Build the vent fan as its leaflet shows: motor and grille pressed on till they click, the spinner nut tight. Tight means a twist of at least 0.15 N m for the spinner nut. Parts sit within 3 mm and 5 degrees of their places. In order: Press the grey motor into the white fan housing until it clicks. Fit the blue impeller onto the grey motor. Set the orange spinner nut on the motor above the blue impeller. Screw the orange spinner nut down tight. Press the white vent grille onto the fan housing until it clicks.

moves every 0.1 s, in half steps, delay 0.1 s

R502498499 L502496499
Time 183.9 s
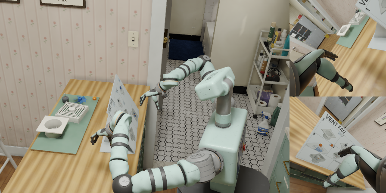C532 R514744620500600500408500538081t513490603i518589604m503590605e588699666 L461753549500600500592500462080t513510603i518411604m503410605e489735470

R503490498 L503488498e501474494
R503474498e502484499 L504474499e507432486
R504460499501500502500e503474498 L504460499501500502500e512410485
R504462499e502470496 L505460497e512418489
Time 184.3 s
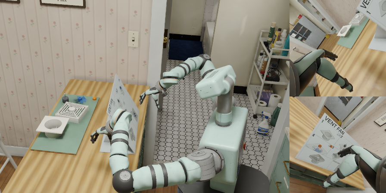C532 R514740620500600500408500538081t513490603i518589604m503590605e588697666 L460750549500600500592500462080t513510603i518411604m503410605e490727468

R503476498e498478497 L502474496e510440493
R499492498499500498500 L497492499e504466499
hold
R498500501 L500502500499500498500
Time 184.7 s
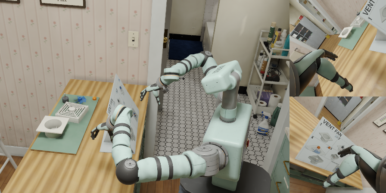C532 R514736620500600500408500538081t513490603i518589604m503590605e588693666 L461746549500600500592500462080t513510603i518411604m503410605e492713466

hold
L504494499
L502492496
L487482477499492503500
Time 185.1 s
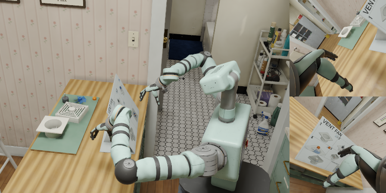C532 R514736620500600500408500538081t513490603i518589604m503590605e588693666 L460746549500600500592500462080t513510603i518411604m503410605e492713466

L457458435496476508500e514460471
L430428385496460512500e531428443
L424402344500448514500e551420425
L440398331504444514500e560432424
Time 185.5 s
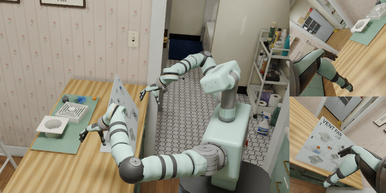C532 R514736620500600500408500538081t513490603i518589604m503590605e588693666 L447732526493600497599507489080t513510603i518411604m503410605e499699454

L462416354505452511500e554452440
L483446410503470505500e532472469
L495478467501488502500
L499494496
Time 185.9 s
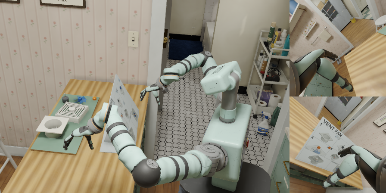C532 R515736620500600500408500538081t513490603i518589604m503590605e588693666 L441720505489599499599511513080t513510603i518411604m503410605e507693445

L501498502
hold
hold
hold
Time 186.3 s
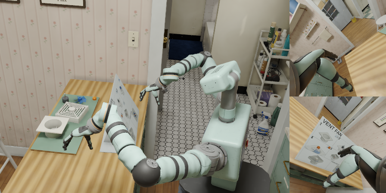C532 R514736620500600500408500538081t513490603i518589604m503590605e588693666 L441720505489599498598512513080t513510603i518411604m503410605e508693445

L504496499
L506494498
hold
hold
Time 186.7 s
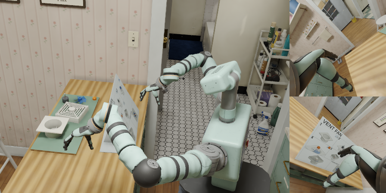C532 R514736620500600500408500538081t513490603i518589604m503590605e588693666 L441719504489599498598512513080t513510603i518411604m503410605e508693445

L503496501
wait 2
B500500496
B501500488
B502500479
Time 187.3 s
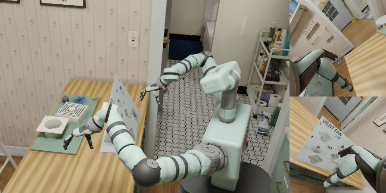C532 R515736621500600500408500539081t513490603i518589604m503590605e589693666 L441719506489599498599512512080t513510603i518411604m503410605e507692445

B503500471
B503500463
B504500456
B505501449
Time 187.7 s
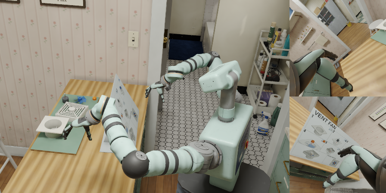C532 R522736630500600500412500548081t513490603i518589604m503590605e599693667 L437720522489599500599511502080t513510603i518411604m503410605e499693454

B505501442
B505500436
B506500432
B507500428
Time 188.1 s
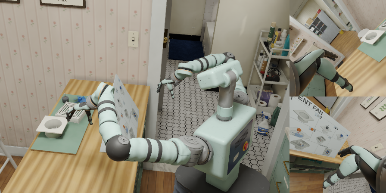C532 R538736643500600500423500563081t513490603i518589604m503590605e620693665 L435719553489599502598511484080t513510603i518411604m503410605e484693474

B507500424
B507500422
B507500421
B507500420
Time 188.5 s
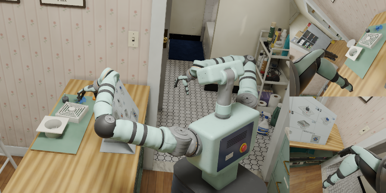C532 R562736656500600500440500580081t513490603i518589604m503590605e646693659 L441719593489599504592511461080t513510603i518411604m503410605e469693504

B507500420
B507500421
B507500423
B506500427
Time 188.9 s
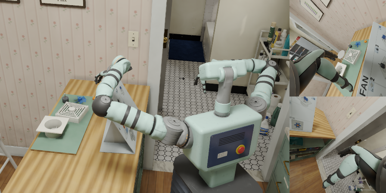C532 R590736663500600500461500592081t513490603i518589604m503590605e672693645 L457719632491599507579511440080t513510603i518411604m503410605e462692538

B506500430
B506501435
B505501441
B504500447
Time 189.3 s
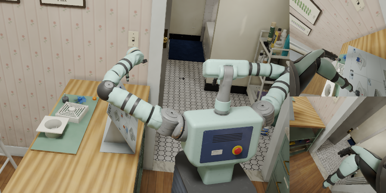C532 R617736663500600500483500599081t513490603i518589604m503590605e694693624 L480719663492599509563512423080t513510603i518411604m503410605e464692575

B504500454
B504500461
B503500469
B502500477
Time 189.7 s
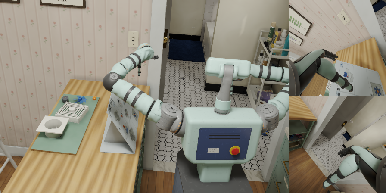C532 R630736661500600500495500600081t513490603i518589604m503590605e701693614 L494719677493599510554512417080t513510603i518411604m503410605e468692590

B501500485
B501501494
B505505497
B514514495
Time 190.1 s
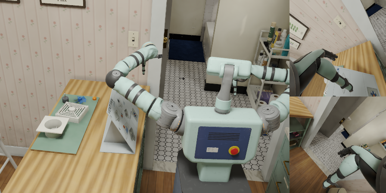C532 R634736660500600500499500600081t513490603i518589604m503590605e704693610 L499719681494599510551512415080t513510603i518411604m503410605e470692596

B524524491
B532532487
B538537485
B540539485
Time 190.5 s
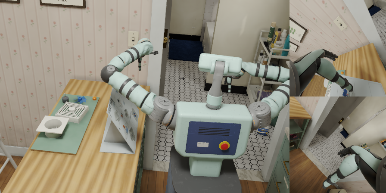C532 R626736670500600500502500600081t513490603i518589604m503590605e696693617 L492719695494599510548512413080t513510603i518411604m503410605e461693609

B538538485
B534534486
B527526489
B517516493
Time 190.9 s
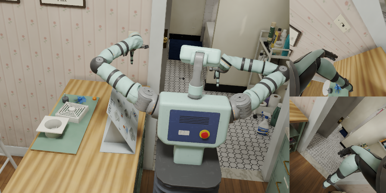C532 R614736685500600499506501600081t513490603i518589604m503590605e683693628 L481720717495599510544511411080t513510603i518411604m503410605e448692632

B506507498
hold
hold
hold
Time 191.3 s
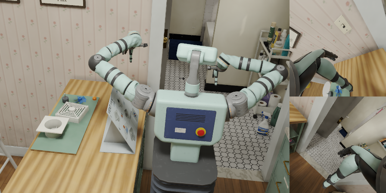C532 R613736686500600500507500600081t513490603i518589604m503590605e680693630 L481719718495599511543512411080t513510603i518411604m503410605e444692637

hold
hold
hold
hold
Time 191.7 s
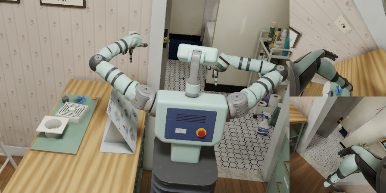C532 R613736687500600499507501600081t513490603i518589604m503590605e679693631 L480720720495599510543511411080t513510603i518411604m503410605e444693638

hold
hold
hold
hold
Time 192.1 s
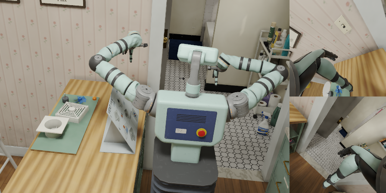C532 R613736687500600500507500600081t513490603i518589604m503590605e679693631 L480719719495599510543512411080t513510603i518411604m503410605e444692638

Li501500500m501500500
Li502500500
Lm502500500
hold
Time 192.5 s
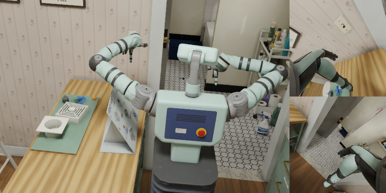C532 R613736687500600500507500600081t513490603i518589604m503590605e679693631 L480719720495599510543512411080t513510603i519411604m504411605e444693638

hold
hold
hold
L492492484500498500500t500497501i500506501m500503500
L480486467500494500500t500496501i500507501m500505500
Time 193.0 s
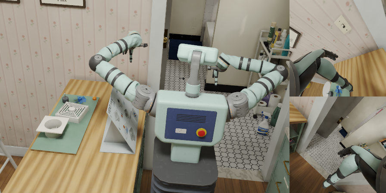C532 R613736687500600500507500600081t513490603i518589604m503590605e679693631 L480719719495599510544511411080t513510603i520411604m506411605e444692636

L468480452500492500500t500496501m500505500
L455476441500490500500t500495501m500505500
L443476430500490500500t500493501i500503500m500503500
L432480423500490500500t500480502i500509501m500509500
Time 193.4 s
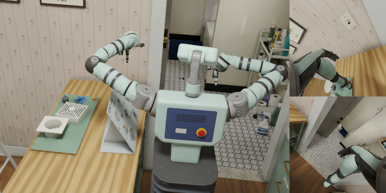C532 R613736687500600500507500600081t513490603i518589604m503590605e679693631 L473716710494599511549512413076t513506605i520418605m505416605e440691628

L423486424498490501500t500497500i500502500m500502500
L418492428498490501500t500504499i500497500m500499500
L413502435497490499500m500497500
L408512446497488499500
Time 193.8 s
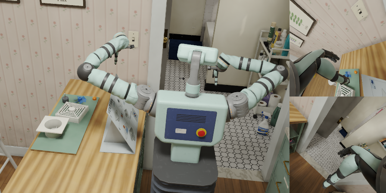C532 R613736687500600500507500600081t513490603i518589604m503590605e679693631 L457714694493599511555513417064t513497606i520422606m505420605e433692608

L406524460500488500500
L405534470501490502500
L408546482498490501500e499512462
L412554494500490500500
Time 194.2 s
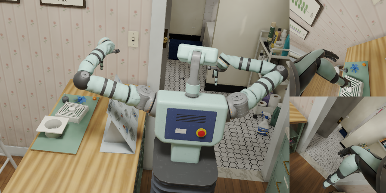C532 R613736687500600500507500600081t513490603i518589604m503590605e679693631 L433721684493599509562512423071t513503605i520418606m505419605e432694590

L415558506501490502500
L417564512501488502500
L424568520501490502500
L430570528501490502500
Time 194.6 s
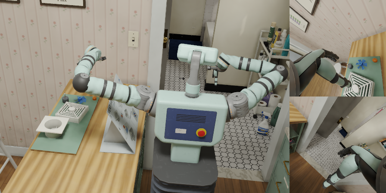C532 R613736687500600500507500600081t513490603i518589604m503590605e679693631 L416733686492599508568511427072t513503605i520418606m505419605e432695590

L433570533501490502500
L435572536501490502500
L439574538501490502500
L444576542501490502500
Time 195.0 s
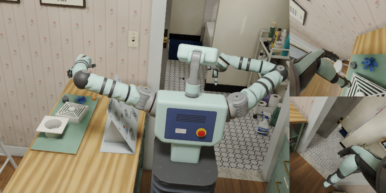C532 R613736687500600500507500600081t513490603i518589604m503590605e679693631 L400750693492599507573511432072t513503605i520418606m505419605e432696600

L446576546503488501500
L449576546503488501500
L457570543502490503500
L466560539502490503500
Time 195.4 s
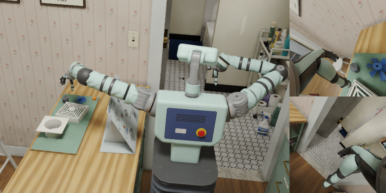C532 R613736687500600500507500600081t513490603i518589604m503590605e679693631 L387768702492599507578511439072t513503605i520418606m505419605e433702618

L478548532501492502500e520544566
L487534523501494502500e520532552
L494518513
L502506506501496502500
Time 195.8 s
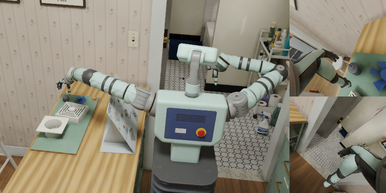C532 R613736687500600500507500600081t513490603i518589604m503590605e679693631 L380779709490599506582512443072t513503605i520418606m505419605e436711632

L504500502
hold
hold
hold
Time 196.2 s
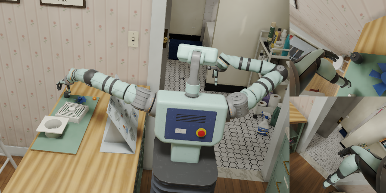C532 R613736687500600500507500600081t513490603i518589604m503590605e679693631 L380781710490599507583512445072t513503605i520418606m505419605e437712634

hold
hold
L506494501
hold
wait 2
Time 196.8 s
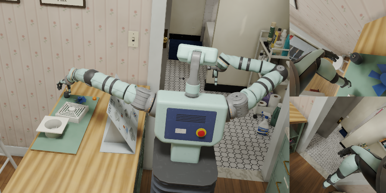C532 R613736687500600500507500600081t513490603i518589604m503590605e679693631 L380781711490599507583512445072t513503605i520418606m505419605e437712634

B504500500
B516500500
B529500500
B537500500
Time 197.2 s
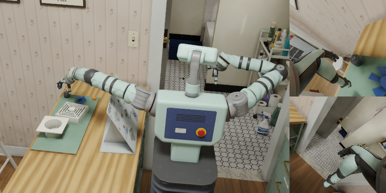C532 R613735690500600501507499600081t513490603i518589604m503590605e680693634 L380780714490599508583513445072t513503605i520418606m505419605e438712637

B537500500
B528500500
L501492490
hold
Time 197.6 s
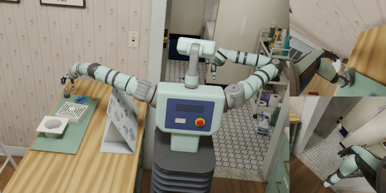C532 R614737709500600498507502600081t513490603i518589604m503590605e681693649 L382782732490599505583512445072t513503605i520418606m505419605e438712652

hold
hold
hold
hold
